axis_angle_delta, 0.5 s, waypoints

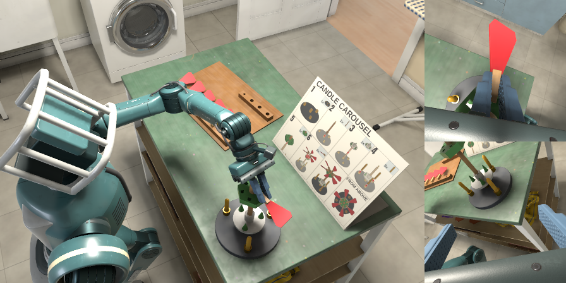R 318 -363 215, 57 65 -50, 58 -75 -31, 110. L 514 -133 254, 22 -60 -76, -94 -34 0, 11. Base. Camera 224 -644 1180, 17 61 -77, 96 -27 0

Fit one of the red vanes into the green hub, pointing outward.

right position: 0.0 0.0 0.0
left position: 0.0 0.0 -1.0; gripper: 0.0
